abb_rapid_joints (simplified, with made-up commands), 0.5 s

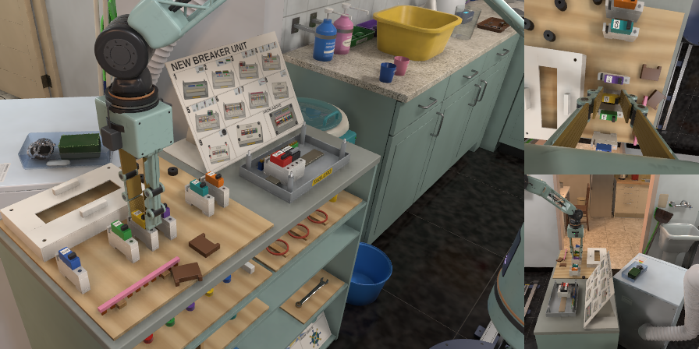R joints -41 52 78 0 50 131, 727 612 919, 0 0 -100, -100 0 0, 43. Torso joints 126. Base. Camera 84 1038 1511, 52 -65 -55, -75 -65 6
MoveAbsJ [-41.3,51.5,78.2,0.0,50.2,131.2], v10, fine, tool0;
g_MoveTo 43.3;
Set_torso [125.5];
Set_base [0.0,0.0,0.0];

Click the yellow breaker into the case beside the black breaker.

MoveAbsJ [-41.3,50.7,77.9,0.0,51.4,131.2], v10, fine, tool0;
g_MoveTo 31.2;
Set_base [0.0,-0.2,0.0];
